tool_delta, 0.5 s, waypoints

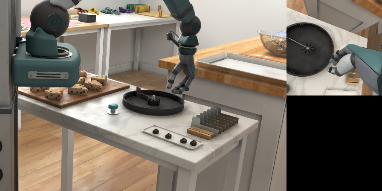R 145 428 1497, -54 80 -26, 72 60 34, 15, tips 15 32 124, 24 62 125, 6 62 125. Base. Camera 534, 2 30 95, 100 -8 0

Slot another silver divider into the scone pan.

R444500496500562583499t500500500i500500500m500500500 B500500500
